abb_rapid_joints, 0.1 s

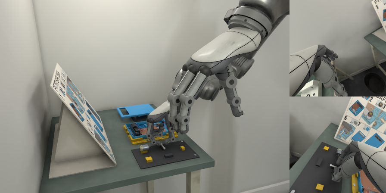R joints 8 34 -30 100 10 -57 58, 593 -292 20, 5 19 -98, 97 -23 0, 1, tips 18 38 122, 19 63 124, 7 47 80, -11 43 71. L joints 69 38 -62 92 -136 79 -113, 673 49 252, 0 0 -100, -100 0 0, 104, tips 9 10 133, 25 -112 135, 6 -113 135, -11 -113 131. Torso joints 856. Base. Camera 924 383 410, -36 -89 -29, -92 39 -4
T_ROB_R: MoveAbsJ [8.1,33.8,-30.4,100.3,9.8,-57.3,57.6], vmax, fine, tool0;
T_ROB_R: g_MoveTo 0.8;
T_ROB_R: Set_thumb [17.6,38.0,122.5];
T_ROB_R: Set_index [18.6,63.4,123.8];
T_ROB_R: Set_middle [6.9,46.6,79.7];
T_ROB_R: Set_ring [-10.6,43.3,71.4];
T_ROB_L: MoveAbsJ [68.6,38.0,-61.5,92.4,-136.4,78.9,-113.5], vmax, fine, tool0;
T_ROB_L: g_MoveTo 103.7;
T_ROB_L: Set_thumb [8.8,9.9,133.1];
T_ROB_L: Set_index [24.9,-112.5,134.8];
T_ROB_L: Set_middle [6.5,-112.5,135.3];
T_ROB_L: Set_ring [-11.4,-113.2,131.3];
Set_torso [856.2];
Set_base [0.0,0.0,0.0];

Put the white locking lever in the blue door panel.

T_ROB_R: MoveAbsJ [7.9,33.6,-30.4,99.9,9.4,-56.9,57.7], vmax, fine, tool0;
T_ROB_R: Set_thumb [17.8,38.6,122.5];
T_ROB_R: Set_index [18.4,62.9,123.6];
T_ROB_R: Set_middle [6.8,46.9,79.5];
T_ROB_R: Set_ring [-10.6,43.2,71.1];
Set_base [0.1,-0.1,0.0];
